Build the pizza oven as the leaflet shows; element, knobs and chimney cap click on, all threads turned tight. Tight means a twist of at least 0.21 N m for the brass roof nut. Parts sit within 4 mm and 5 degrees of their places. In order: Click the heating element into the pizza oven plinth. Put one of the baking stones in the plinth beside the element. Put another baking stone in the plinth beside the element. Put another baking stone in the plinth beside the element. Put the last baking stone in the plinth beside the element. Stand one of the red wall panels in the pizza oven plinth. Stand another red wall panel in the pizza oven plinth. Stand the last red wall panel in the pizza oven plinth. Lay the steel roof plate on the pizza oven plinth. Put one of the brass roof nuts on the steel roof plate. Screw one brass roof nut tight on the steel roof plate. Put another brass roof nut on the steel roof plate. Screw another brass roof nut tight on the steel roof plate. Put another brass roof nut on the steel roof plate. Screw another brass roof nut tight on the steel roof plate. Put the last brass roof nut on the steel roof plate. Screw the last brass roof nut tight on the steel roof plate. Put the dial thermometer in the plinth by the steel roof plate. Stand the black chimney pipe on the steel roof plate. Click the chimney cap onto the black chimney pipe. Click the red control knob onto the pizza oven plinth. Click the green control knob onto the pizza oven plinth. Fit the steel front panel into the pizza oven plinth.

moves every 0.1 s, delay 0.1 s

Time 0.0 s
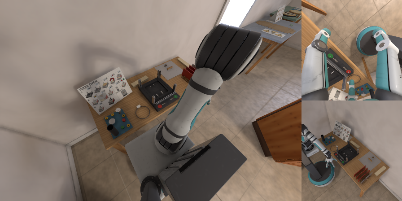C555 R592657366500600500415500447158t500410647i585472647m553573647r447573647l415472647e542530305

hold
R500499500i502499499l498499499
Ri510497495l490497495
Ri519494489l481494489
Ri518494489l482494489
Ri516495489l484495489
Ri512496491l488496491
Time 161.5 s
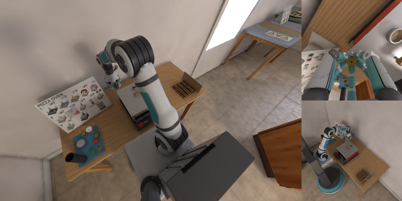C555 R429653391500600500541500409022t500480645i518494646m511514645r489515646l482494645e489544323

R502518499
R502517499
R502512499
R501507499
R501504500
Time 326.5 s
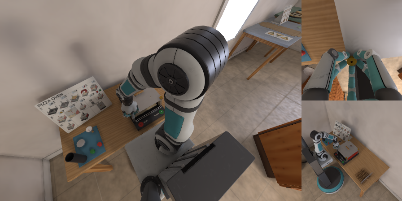C555 R466664335500600500587500451029t500477646i521493646m513518647r487518647l479493646e517526289

R502500500500461500500m501501500r499501500
R502499500500449500500i501500501m501501500r500502501l499500501
R501499500500447500500t500499500m501501500l499500501
R501499500500447500500i502500501m501501500l499500501
R501500500500447500500
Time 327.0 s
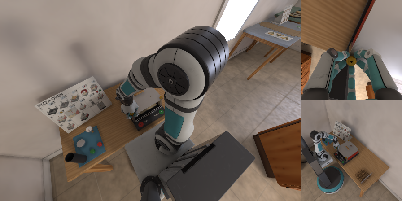C555 R466664335500600500599500516033t500476646i522492646m514520647r486520647l478493646e517526289

R501500500500446500500l499500500
R501499500500446500500
R501499500500447500500
R502499500500447500500
R502500501500446500500
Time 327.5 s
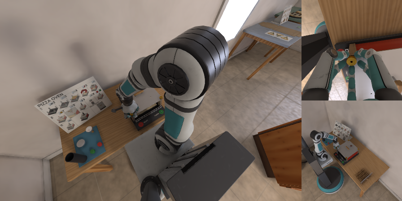C555 R466664335500600500540500591034t500475646i524492647m514520647r486520647l476492646e517526289

R501499501500446500500
R501499500500447500500
R501499500500447500500
R501500500500447500500
R501500500500446500500
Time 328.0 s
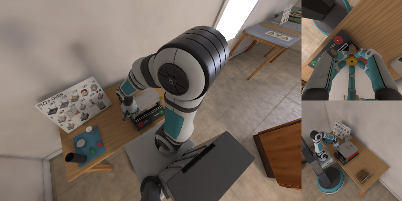C555 R466664335500600500445500584034t500475646i524492647m514520647r486520647l476492646e517526289

R501499500501446500500
R501499500501447500500
R501499500500447500500
R501500500500446500500
R501500500500446500500
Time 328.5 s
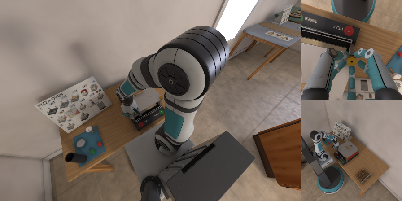C555 R466664335500600500400500500034t500475646i524492647m514520647r486520647l476492646e517526289

R501500500500447500500
R501499501500447500500
R502499501501447500500
R502499500501446500500m500499500r500499500
R501499499500446500500t500503500i496501500m498497500r502496500l503501500
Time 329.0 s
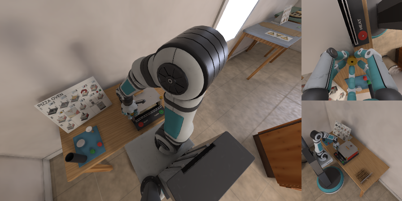C555 R466664335500600500446500416034t500475646i524492647m514520647r486520647l476492646e517526289

R501499500500447500500t500504500i495501500m497496500r503496500l504501500
R501500500500447500500t500504500l504501500
R501500500500446500500t500501500i497501499m498497499r502497499l503501499
R501499500500466500500t500505497i491503495m494492495r507491494l509503495
R501499501500508500500t500511494i484505490m490486490r511486490l515505491
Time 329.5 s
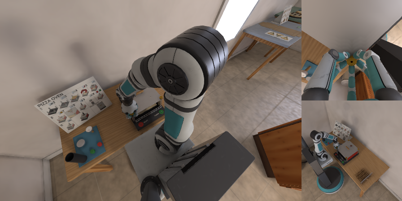C555 R466664335500600500541500409026t500479646i519493647m512517647r488517647l480493646e517526289

R501499501500541500500t500512493i482506489m489484489r511485489l517506490
R501498501500553501500t500508496i487505493m492488492r508488492l512504493
R501498501501554501500t500510495i485506491m491486491r509486491l514505492
R501498501500554500500t500511494i483506490m490484489r510484489l516505491
R501498501500554500500i482506489
